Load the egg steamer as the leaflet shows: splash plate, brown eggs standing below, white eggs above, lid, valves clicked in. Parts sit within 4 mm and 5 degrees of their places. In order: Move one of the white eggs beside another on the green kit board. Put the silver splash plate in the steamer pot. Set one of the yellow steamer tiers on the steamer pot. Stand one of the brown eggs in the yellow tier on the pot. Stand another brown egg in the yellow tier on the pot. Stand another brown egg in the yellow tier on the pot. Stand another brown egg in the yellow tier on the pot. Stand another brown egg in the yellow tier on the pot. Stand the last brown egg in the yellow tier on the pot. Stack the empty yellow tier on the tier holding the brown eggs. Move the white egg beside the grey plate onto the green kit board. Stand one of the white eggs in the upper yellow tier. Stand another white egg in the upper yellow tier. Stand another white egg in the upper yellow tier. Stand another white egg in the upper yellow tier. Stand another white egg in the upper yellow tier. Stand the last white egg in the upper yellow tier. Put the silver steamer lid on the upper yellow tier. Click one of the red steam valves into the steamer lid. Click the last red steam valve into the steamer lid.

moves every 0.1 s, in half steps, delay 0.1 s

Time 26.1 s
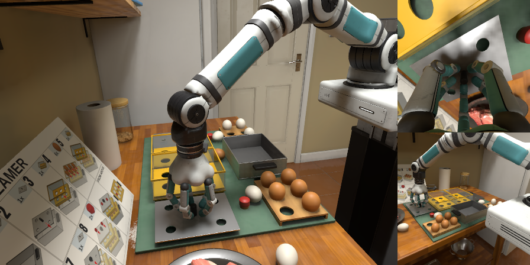C522 R494601380500600499530499404034t500475647i524492647m515520647r486520646l476492646e571487424

hold
Rt500504500i497501500m498497500r502498500l503501500
Rt500505500i495502500m497496500r503496500l504501500
Rt500505500m497496500l505501500
Rt500505500i495502500m497496500r503496500l505501500
Rt500505500i495502500m497496500r503496500l505502500
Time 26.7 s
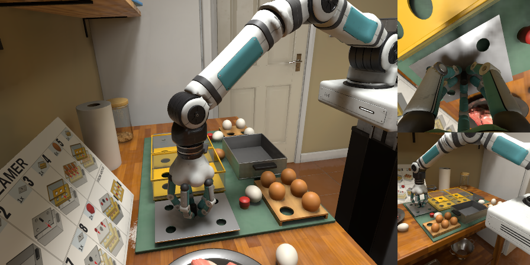C522 R494601380500600499530499404023t500481647i519494647m512516647r489516646l481493647e571487424

Rt500505500i495502500m497496500r503496500l505502500
Rt500505500i495502500m497496500r503496500l505502500
Rt500505500i495502500m497495500r503496500l505502500
Rt500505500i494501500m497495500r502497500l505502500
Rt500502499i497500499m498498499r501498499l502501499
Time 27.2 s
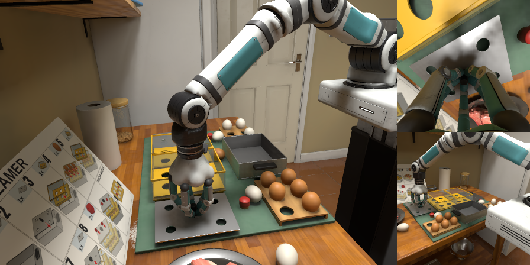C522 R494601380500600499530499404013t500487648i514496648m509512648r491512648l486496648e571487424

Rt500511493i485505490m490487490r510487490l515505490
Rt500520486i473509478m483477478r517476479l527508479
Rt500526481i466511470m479471470r521471471l534511471
Ri467510472
Rt500524482m480472472
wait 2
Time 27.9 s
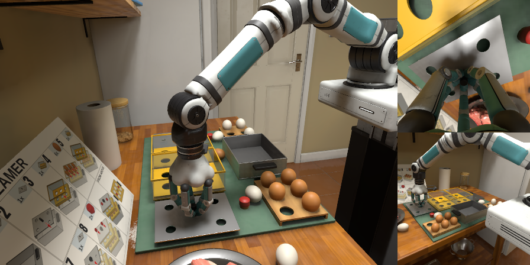C522 R495601380500600499530499404009t500488646i511497646m507511646r492511646l488496646e571487424

R502478502
R502460502
R502442502
R502430502
R503424506500502500500
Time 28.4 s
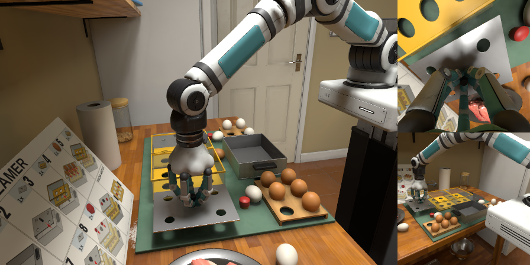C522 R494590380499600499530499404009t500488646i511497646m507511646r492511646l488496646e574480426

R511428515500508498500
R521438532500520498500
R532450547500530500500
R540462554500534500500
R539472556500534500500
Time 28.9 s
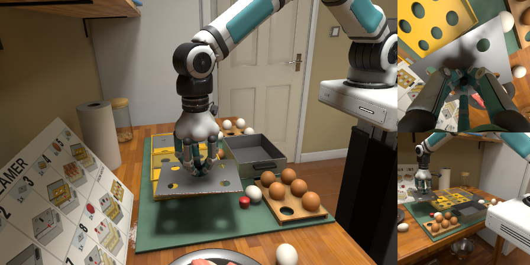C522 R502575390499600499506499400009t500488646i511497646m507511646r492511646l488496646e582466432

R539484558500534498500
R541490558500536498500
R541494556500536500500
R541494558502536500500
R541496560502536498500
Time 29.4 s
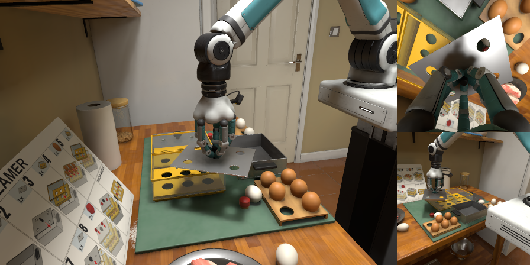C522 R513573406499600500471499404009t500488646i511497646m507511646r492511646l488496646e590454441

R541498558500536498500
R541500558500536498500
R541502558500534500500
R541502558500534500500
R543502558500536500500t500524483i468511472l532510472
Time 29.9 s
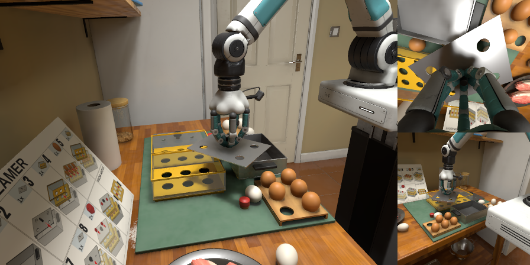C522 R523574420500600499444499417009t500488646i511497646m507511646r492511646l488496646e598447448

R541504558500536500500
R541506558500536498500
R541506560502536498500
R541504558502536500500
R541504558500534500500
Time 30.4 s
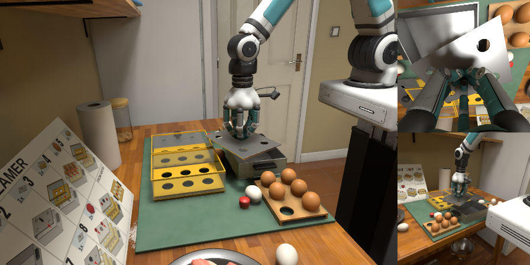C522 R535576437500600500417500445009t500489646i511497646m507511646r492511646l488496646e605442455

R541506558500534500500
R539506556500534500500
R534506549500530500500
R525516534500522498500
R514524519502512498500
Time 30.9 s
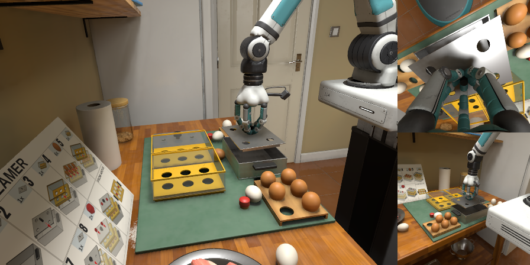C522 R543579449500600499405500468009t500489646i511497646m507511646r492511646l488496646e610440459

R505520508
R502510502
hold
hold
hold
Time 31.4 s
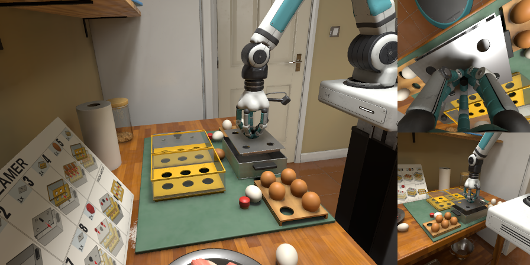C522 R544583450500600500405500470009t500489646i511497646m507511646r492511646l488496646e607441459

hold
R502512500498500502500
R504526498498500504500
R502544500
R502554502
R502552502
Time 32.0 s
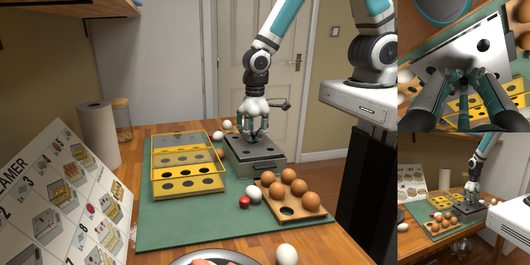C522 R544590449499600500405499469009t500489646i511497646m507511646r492511646l488496646e600444458

R502542502
R502528502t499523483i468510473m480471471l532510473
R502518502t500518488i475508481m484477480r517478480l525508481
R502508502t500506497i491503495m494491495r506492495l509503495
Rt500499500i500501500m500501500r499500500l499500500
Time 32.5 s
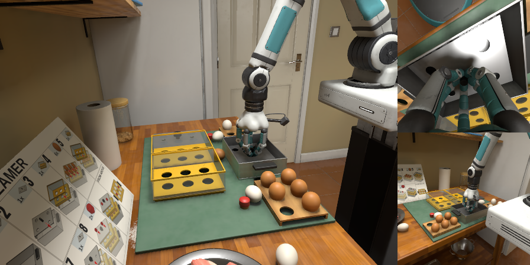C522 R544600449499600500405499470010t500488646i512497646m508511646r492511646l488496646e594448457

R502500502i501500500
Rt500500499m500501499r500500499
Rt500500499i500500499m500500499r500500499l500500499
Rt500498499i502499499m501502499r499502499l498499499
Rt500493500i507498500m504505500r496506500l494498500
Rt500488500i511496500m506508500r494509500l489496500
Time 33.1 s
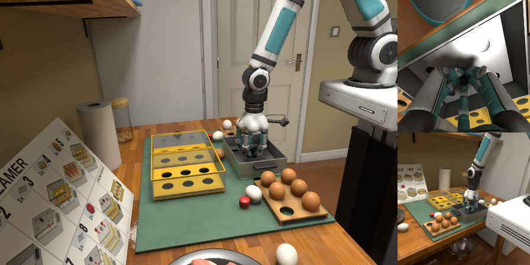C522 R544600449499600500405499470018t500484646i516495646m510514646r490514646l484495646e594448457

Rt500492501i508497501m505506501r496506501l493497501
Ri504498500
Rm501501500
Rr500499500
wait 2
R502480500
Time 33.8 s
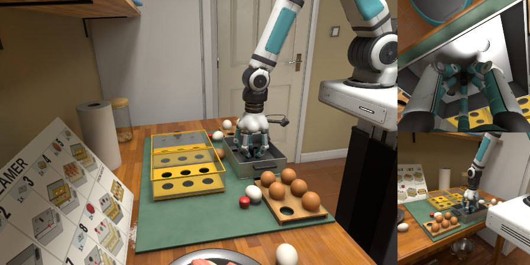C522 R544600449499600500405499470033t500476647i523492646m514520646r486519647l477492647e594448457

R502460500
R502444502
R500438504500502500500t500498500i502500500m501501500r499502500l498500500
R487448509498512498500t500497500i503499500m502502500r498503500l497499500
R473464516498522498500
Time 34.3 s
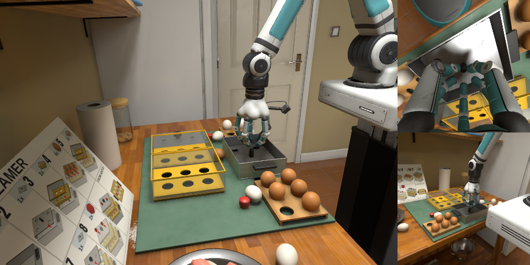C522 R543587450499600499404499473035t500474647i524492646m515521646r485520647l476492647e604442459

R460480521498530496500m501502500
R454490524498534496500l499500500
R452496524498536496500
R454496524496538496500
R454494524496538498500
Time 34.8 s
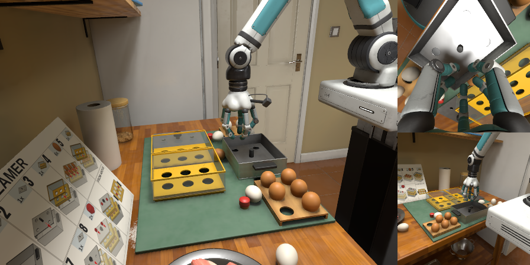C522 R530584455503600497400503506039t500473647i526492646m516522646r484522647l474491647e597446462

R454494524498536498500
R454496524498536496500
R454496524498538496500
R454494524498538498500
R454494524496536498500
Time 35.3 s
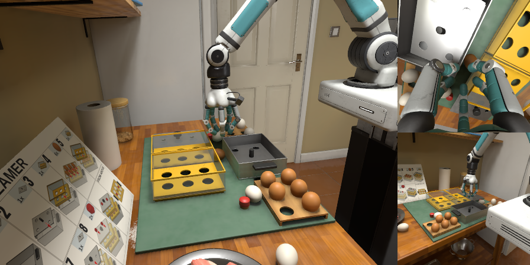C522 R517583462504600494409507541039t500473647i526492646m516522646r484522647l474491647e589451465

R454496524496536496500
R454496524498538496500
R454494524498538498500
R454494524498536498500
R454494522496536496500
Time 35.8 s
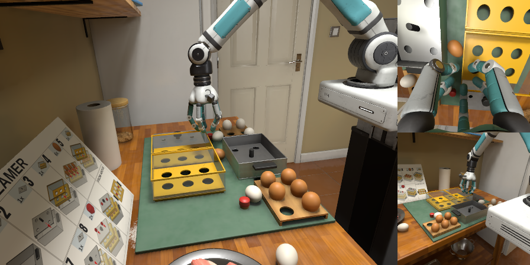C522 R503582468505599489430511570039t500473647i526492646m516522646r484522647l474491647e581458469

R454496522496538496500
R454496524498538498500
R454494524498536498500
R454494524498536498500
R456496524498536496500
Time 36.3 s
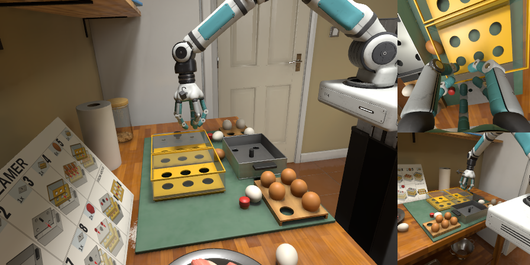C522 R490581474504599485459515590039t500473647i526492646m516522646r484522647l474491647e574466473

R456496522496536496500
R460498519496534498500
R473508514498524500500
R485520509500512500500
R494520505500506500500
